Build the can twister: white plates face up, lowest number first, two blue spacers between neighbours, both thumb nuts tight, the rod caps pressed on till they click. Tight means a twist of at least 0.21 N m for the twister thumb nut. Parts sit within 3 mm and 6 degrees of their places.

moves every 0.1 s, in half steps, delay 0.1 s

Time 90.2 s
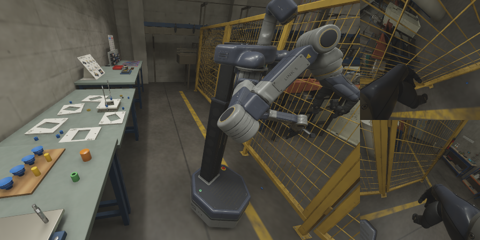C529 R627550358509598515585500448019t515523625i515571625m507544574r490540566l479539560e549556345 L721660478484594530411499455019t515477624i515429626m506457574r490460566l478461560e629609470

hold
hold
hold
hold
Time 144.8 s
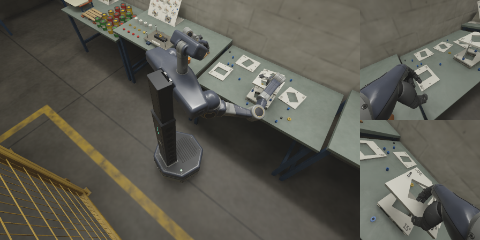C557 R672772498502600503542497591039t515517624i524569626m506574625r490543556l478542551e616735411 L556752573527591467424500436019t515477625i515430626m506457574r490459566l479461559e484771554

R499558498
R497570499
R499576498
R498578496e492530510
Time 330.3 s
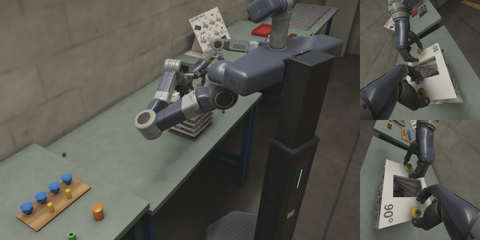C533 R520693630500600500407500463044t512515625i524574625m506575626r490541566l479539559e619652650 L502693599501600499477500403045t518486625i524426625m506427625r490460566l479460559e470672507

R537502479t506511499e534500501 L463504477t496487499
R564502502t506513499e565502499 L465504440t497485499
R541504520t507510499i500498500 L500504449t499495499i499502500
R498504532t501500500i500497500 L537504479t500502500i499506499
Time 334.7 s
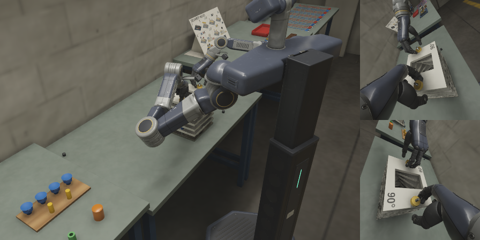C533 R525693637500600499407499462040t516521625i525579625m506573625r490541566l479539559e625653650 L503693591500600501478501402042t514479624i523426626m505418626r490460566l479460559e472674499

R508502504i499492500 Li501501500m501512499
Ri499490500m500500501 Li500498500m501514498
Ri499489499m500501500 Lm501515498
Ri499488499 Lm500515497
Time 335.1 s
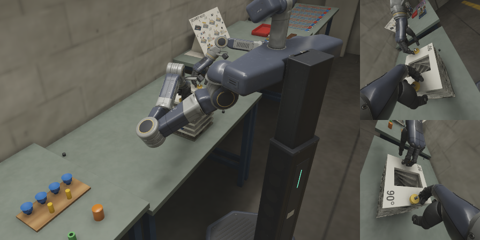C533 R525693637499600499407499463040t515520625i524579626m506572625r490541566l479539559e625653650 L504693590500600501477501403041t514479624i524428625m507419626r490460566l479460559e473675498

Ri499488498m500501500 Lm499514497
R493504492i499487498 L499504509
R463504470i499487498e456488502 L499504547m499513497
R451502455 L494504563m499509498
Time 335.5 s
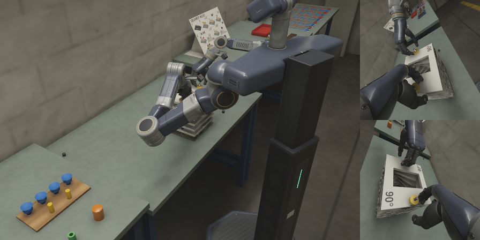C533 R523693636499600500407499463035t515520625i523570625m506572625r490541566l479539559e624653650 L505693592500600500477500403035t514479624i523429625m507431624r490460566l479460559e472675500

R481502464i501500500m501502501 L480502534m499501500
R510502473i501506501m501503501 L471502508i501495501m500493502
R512502466t504505500i501508501m501503501 L472502510t499492499m500491502
R516502467t507506500m500503501 L467502503t495491499i500496501
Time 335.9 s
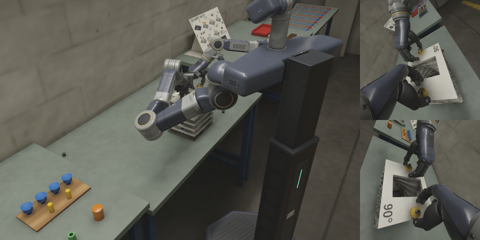C533 R520693629500600501407500463041t509515624i524569625m506572625r490541566l479539559e619651650 L501693599501600499477500403041t521486625i524428625m506432624r490460566l479460559e470673507

R548502486t508509500m500503501e546502499 L456504464t492488499e507502453
R560502509t507511499e563506498 L466504442t491486498m500498500
R525502525t503506499e523502499 L510504461t498497499
R493504536t499499500m500498500 L543504483t501502500i499504500
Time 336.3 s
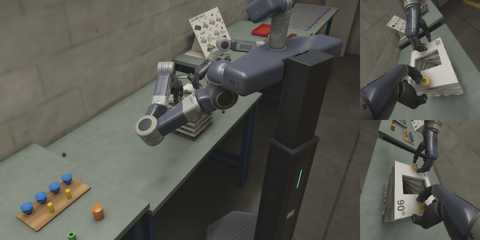C533 R528693628499600500407499462038t517523624i524573625m507579626r490541566l479539559e627652650 L495693593501600501478501403037t513476624i524421626m506427625r490460566l479460559e472674499

R490504552t498497500m500495499 L555504481t502504501i500507500
R488504540 L547504488i501509500
R463502502m499498500 L532504531i500507499m501506499
R454502469i498494500m499499501 L512504555i501504499m501508499
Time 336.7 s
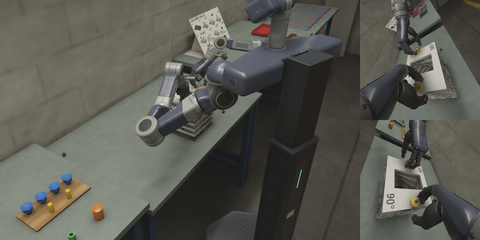C533 R524693635500600499407499462039t516521624i525578626m507573625r490541566l479539559e624652650 L502693592500600501478501402041t515479624i523426626m506420626r490460566l479460559e472675500

R481502468m500500501e479490501 L486504534m500503500
R510502473 L472502510i501498501
R511502465t503505500 L470502510t500492499i500497501m500499501
R516504465t505506500i500501500m500501500 L469502502t496490499i500496501m500498501
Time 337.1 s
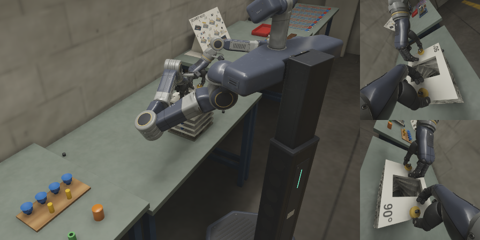C533 R520693630500600500407500463042t510515624i523571625m506572625r490541566l479539559e619651650 L501693599501600500477500403043t520487625i524431625m506429625r490460566l479460559e470673507

R548504486t506509500i501502500m500502500 L458504464t492487499i499495501e507502453
R561504513t505510500 L467504441t491486498
R526504527t504504500i501501500 L510504461t498497499m500499500
R494504538t501500500 L543504483t501503500
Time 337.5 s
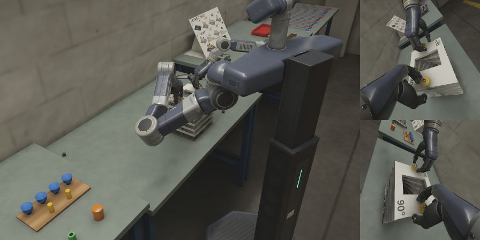C533 R528693628499600500407499462037t517523624i524573625m507578626r490541566l479539559e627652650 L495693593500600501478501402037t513475624i523421626m507427625r490460566l479460559e472674499

R491504554t498497500m499496500 L555504481i501506499
R489502542m499495500e484492501 L549504490i501509499m500501500
R464502500i498496500 L538504531i500509499
R455502467i498496500m499499500 L516504554i500503500m502507500
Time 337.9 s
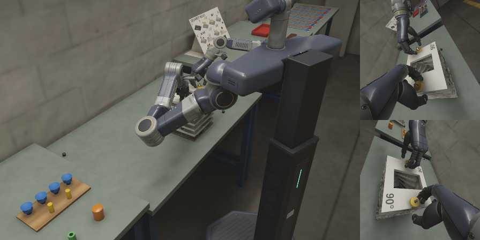C533 R523693636500600499407500462037t516521624i525575625m506572625r490541566l479539559e624652650 L503693593500600501478501402039t515479624i523427625m506424625r490460566l479460559e472675500

R482502466i499499500 L486502532
R508502474 L470504506i501498500
R507502466m501501500 L465504510t497496500i500497500m500499500
R514502468t506505500 L463504502t493495500e499496492
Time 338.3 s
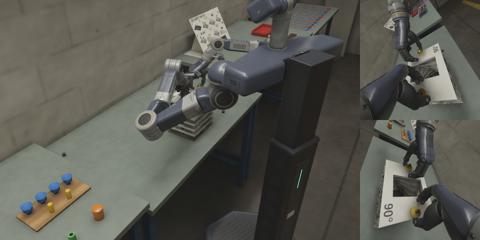C533 R520693630500600500407500463041t510515624i523572625m506572625r490541566l479539559e619651650 L502693599501600500477500403041t523484625i524428625m507429625r490460566l479460559e470673507

R548502486t507509500i501501500e549500500 L454504465t490493500m500498501e507500451
R559504512t506509499i501501500m500501500e565502499 L464504443t489490499m500498500
R526504527t504503500 L510504461t497497499
R494502538t500499500 L543504483t499500500
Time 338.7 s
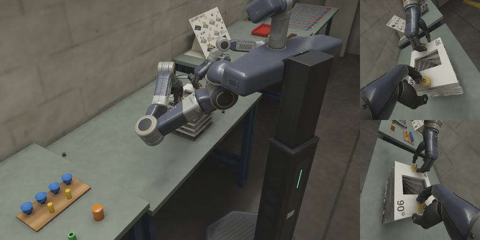C533 R527693628500600500407500462036t517523624i524573625m507577625r490541566l479539559e627651650 L495693593500600501478501402039t515478624i523422625m507427625r490460566l479460559e472674499

R493504553t498497500m499495500 L557504481t500502500i501505500
R500502538 L544502481t501501500i501508500
R495502497 L516504505i501508500m501505500
R492502469i498494500 L497504522i501506500m501509500
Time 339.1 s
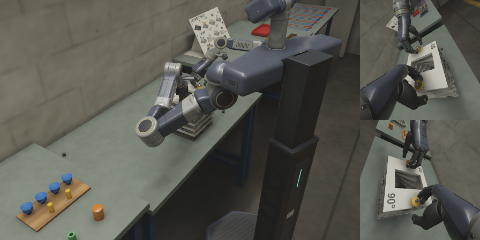C533 R524693635500600499407500462038t516521624i525578626m506572625r490541566l479539559e625652650 L502693592500600501478501402041t515479624i523426625m506420625r490460566l479460559e472675499

R495502472i499496500 L487504519m500506500
L491504510i500499500m500503500
R499502498t499500501m500501501 Li500497500
Li500496500m500499500
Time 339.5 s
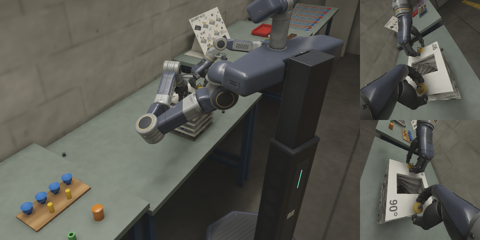C533 R523693631500600500407500463035t516521624i523570625m506572625r490541566l479539559e623652650 L501693595500600500477500403034t515479624i524432625m506430625r490460566l479460559e471674503

Ri500502500m500502500 Li500495501
Ri500503500m500503501 Li500495501m500497501
Rt500507499i500496500m500496500 Lt500495500i500502501m500504501
R502502499i501496500 Li500503500
Rt500506500m500495500 Li500504500m500505500
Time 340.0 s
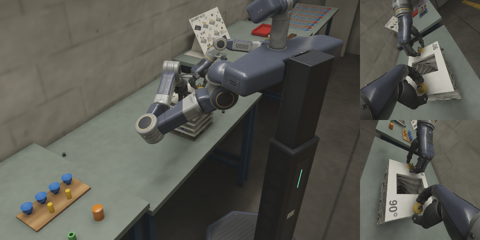C533 R523693631500600500407500463030t515524624i523569625m506570625r490541566l479539559e623652650 L500693595500600500477500403031t515477624i524431625m506431625r490460566l479460559e471674503

Rt500499500i500496500m500495500 L501504496t500496500i499505500m500505500
Ri500496500m500496500 Lt500501500m500505500
Ri500496500m500495500 Li500505500m500505500
Ri500495500m501500500 Li500506500m500500499
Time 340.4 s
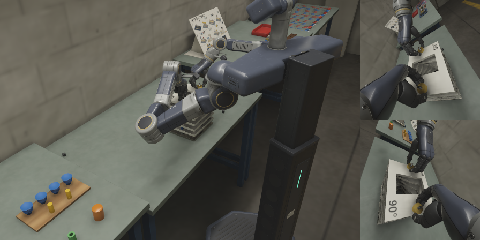C533 R523693631500600500407500463026t515524624i524566625m506564625r490541566l479539559e622652650 L500693596500600501477501403026t515475624i524434626m506436626r490460566l479460559e471674503

Ri500495500m500501500 Li500506500m500499500
Ri500495500 Lt501489498i499505498m500505498r500500499
Rt501512497i499495498m499494498r500500499 Lt502476493i498512495m499512495r500500497l500500498
Rt502526493i498489496m499488496r500500497l500500498 Lt504465486i497518492m499518492
Rt504536486i497483493m499483492l501500497 Lr500500497l501500497
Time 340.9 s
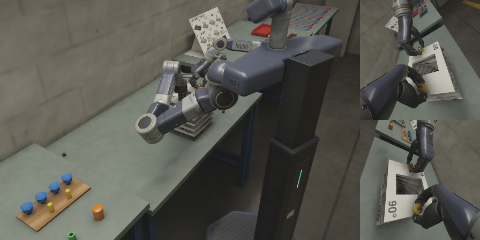C533 R523693630500600500407499463025t515524624i524563626m506565625r490541566l479539559e622652650 L500693596500600501477501403022t515474624i524436626m506437625r490460565l479460559e471674503

R504502501502512499500r500500497e503488501 L501504496498512501500i497519494r500500497
R504504501501540497500t504535486i496481493m500484493r500500497l501501497 L501504496498540501500l501499498
R504504499499564498500 L503504495499562503500i497518493r500500497l500500498
R504504501500574500500r500500497l500500498 L504504494499572503500e492488526
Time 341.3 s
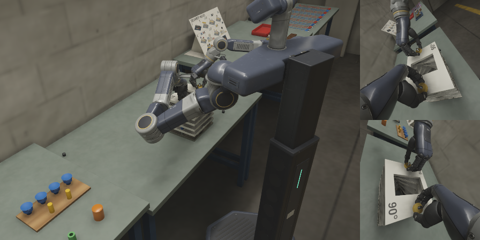C533 R523693631500600500403500475019t514528624i525562625m505561624r490541562l479539556e624649650 L500693596500600500465500406020t517472624i524436626m506439624r491460561l479460555e471674504

R504504501502574499500i497482493l500500498 L504506492498576501500t499467486r499500497l500500498
R504506499501574497500r500501497l500500498 L504504492498576501500
R504504499500564500500e468482500 L504504492498566501500t496468487i497521493m499513494r500499498l500499498
R504504501500534500500r500501498l500501498 L501504491500538500500
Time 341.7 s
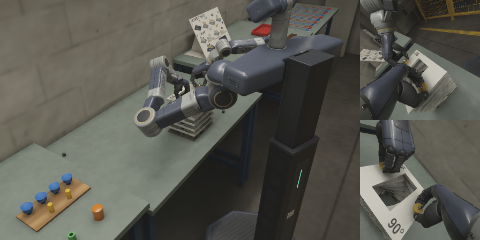C533 R523693631500600500403501523019t514527624i524562625m504561625r490541559l479540553e622642651 L500693596500600501426500432019t521472624i524435625m506440624r490460558l479460553e469671512

R504504499502510499500 Lt493468487i497520493r500499499
Lt492469487r499499499l500499499
Rr500501499l500501499
R504504499499512498500 Lt491469486i498521492m502513493r500498499
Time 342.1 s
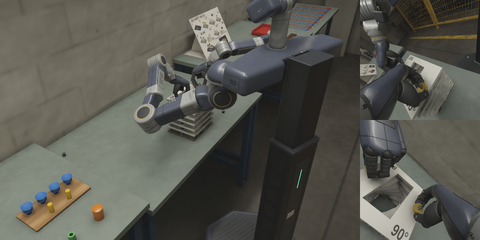C533 R523693631500600500410500544019t513527624i524562625m504561625r490542557l478541551e620640651 L500693596500600501413501451018t522471623i523435625m504441624r490459557l478459552e469670515

R504504499499538498500
R504504499500560500500e452490495 Lt489469486
R504504499500570500500 Le498494501
R504504499499560498500 Li496519493
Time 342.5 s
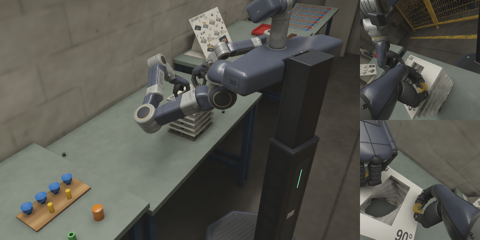C533 R523693631500600500424500565019t513527624i524562625m504561625r490542556l478542551e614639650 L500693596500600501413501450019t520471624i525436625m506440624r490457556l478458551e469671515

R504504499499532498500 L502504493
Rt508535485m501484492r499501500
hold
hold
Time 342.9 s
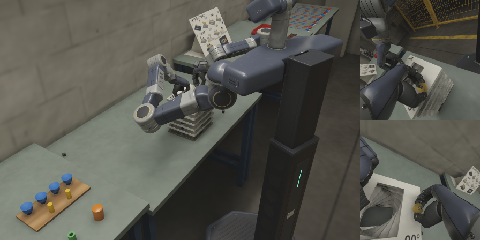C533 R523693631500600500444500583019t513527624i524562625m505561625r490543556l478542551e606638649 L500693596500600501413501450019t516472623i525436625m506439625r490457556l478458551e468670514

R501504497t504522493i497489496m500490496 L501504496t496480493i498511496m500509496
R502504499t500504499i499498499m499498499 L499504498t499497499i500502499m500502499
Rt500499500i500501500m499501500 Lt500501500i500499500m500499500
Rt500498500i500502500m500502500 Lt500502500i500497500m500497500
Rt500497500i500503500m500503500 Lt499503500i499496500m500496500
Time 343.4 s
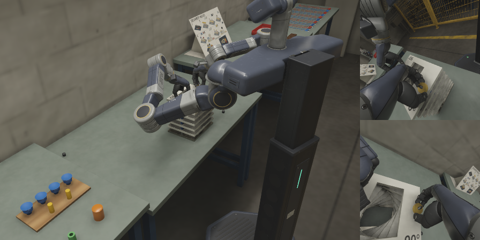C533 R523693631500600500444500583022t513526624i524563625m505562625r490543556l478542551e606638649 L500693596500600501413500451022t516474624i525435625m506438625r490457556l478458551e468669515

Rt501495500i500507500m500507500r500499501l500499501 Lt499505500i499493500m500492500r500501501l500501501
Rt502492500i500511500m501511500r501498503 Lt499506501i499491501m501489501r500501502l500500503
Ri499511500m501511500r501497504l500499504 Lt499504500i499490501m501490500r500502506l501502505
Rt502495501i499509501m501509501r500499506l501499503 Lt500501500i499491501m501492500r500501504l500501503
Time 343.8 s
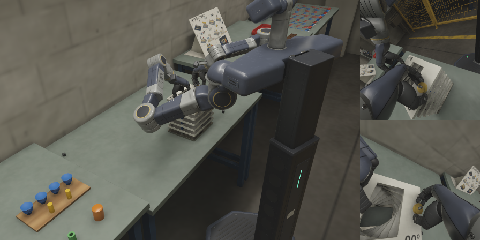C533 R523693631500600499444501583032t514522624i524569625m505569625r490542557l478541551e606638649 L500694596500600501413500451033t515479624i524431624m506430625r490458557l478459552e468669515

R504504501500494500500i499506501m501505501l501499506 L503504497498492501500m500495501r500503504l501502503
R504504501500464500500t501503500i500502500m501501500r500500505l501499506 L503504497498454501500i500494501m500500501r500502503l501501503
R504504501499430498500t500512498i500496499m500495499r500500502l501500503 L503504497499412503500m500502501r500501503l501501503
R506504500500414500500t500520496i500490499m499491498r500500498l500500498e577514510 L503504495499394503500m500503501e510514437
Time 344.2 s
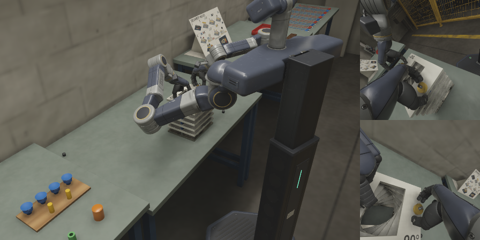C533 R523693631500600500435500576044t516518624i523577625m507577625r490541564l479539558e609639650 L500693596500600500421500439041t515480624i523424625m507423625r490461563l479461557e469670512

R506504500500414500500t501526493i499486498m499488497l501500497 L503506497501398502500i500498501m499503501r500499501l500500501e517528463
R503504503500416500500t501517495i500492499m500493498r500500497e551506502 L499504498501434502500i500499500r500499501l500500501e513524487
R500502506498420501500t499511498i500496500m500496500r500500497l501501498 L497504499500474500500i500500501r500499501e508518499
R498502507499422503500t497501500i501502501m500501501l500500498 Li500501500r500499501
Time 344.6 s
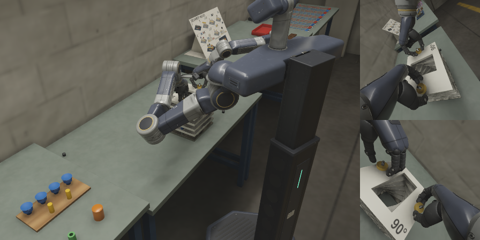C533 R524694630501600500402501522022t518530623i523567624m506568623r490540562l479539556e623640651 L501693595500600500475500403040t515480624i524423626m506427626r490460565l479461559e472675504

R499502504501422502500t496494501i501506501m500504502r500500497l500500498 Li500501500
R491504505501434502500r500501499l500501499e480536498 Li500501500m500499500
R468504506500462500500t497497501i500504501r500501502l500500501e461516498 Li500502500
R463504504500488500500i500501501r500500504l500500503
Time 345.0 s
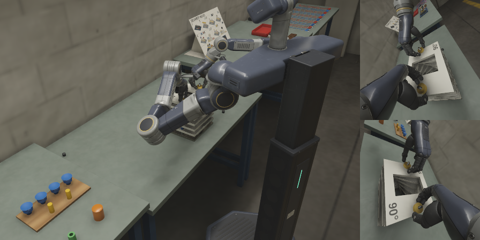C533 R523693631500600500405500468031t518524624i524571625m506570625r490541559l479540554e623647651 L501693595500600500478500403039t515480624i524424626m506428626r490460566l479461560e472676504

R489504491t499501500i500503501m500504501r500499506l500499505 Li499503500
R511504477i500505501l500499504 Lm501499500
R509504465t502505499m501504501
R516504467t505506499i501504501 L498504494i499502500
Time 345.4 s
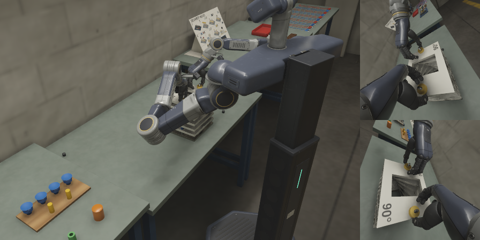C533 R520693630500600500407500463040t510516625i523571625m506572625r491540565l479539559e619648651 L501693596500600500478501403039t515480624i524425626m506427625r490460566l479461560e472676504

R551504483t507510499i501504501e549502500 Li500502499
R563504506t506511499e561504498 Lm500499499
R528506526e523504499
R493506541t499499500i500498500
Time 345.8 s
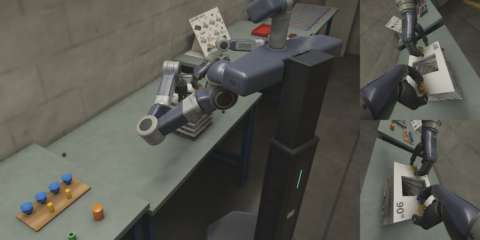C533 R526693627500600500407500463039t515521624i524577626m507575626r490540566l479539559e627648650 L500693595500600501478501403038t515480624i524427625m507426625r490460566l479461560e472676504

R489506554t498497501i500498500m499497500 Lm499500500
R486506545m498495500 Lm500501501
R461506503t499498500i499495499 Lm500501501
R452506470i498494499m499498500e445490500 Li499499501
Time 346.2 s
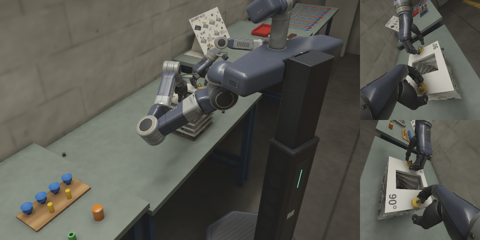C533 R525693634500600500407500463040t516522624i525579626m507575626r490540566l479539559e625649650 L500693595500600500478500402038t515480624i524428625m506426624r490460566l479461560e472676504

R481504464e479486501
R511504471 Li500498501m500498501
R511504465t504504500i500502500m500503500 Li500497501
R518504466t507505501
